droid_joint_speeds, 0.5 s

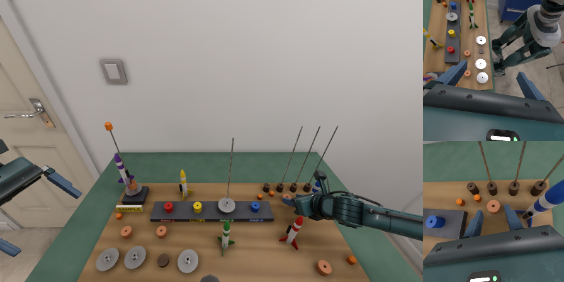R joints 60 70 -94 110 22 -32 -116, 497 -295 55, 68 18 -71, 26 -97 0, 47. L joints 96 92 -96 111 135 -88 93, 310 321 258, -19 -68 -70, -96 26 1, 110. Torso joints 411. Base. Head 0 35. Camera 117 -1 576, 82 -1 -57, -1 -100 0

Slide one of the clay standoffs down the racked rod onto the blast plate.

[0.03, -0.17, -0.08, -0.22, -0.06, 0.07, 0.08, 0.58, 0.00, 0.00, 0.00, 0.00, 0.00, 0.00, 0.00, 0.00, 0.000, 0.000, 0.000, 0.000, 0.00, 0.00]
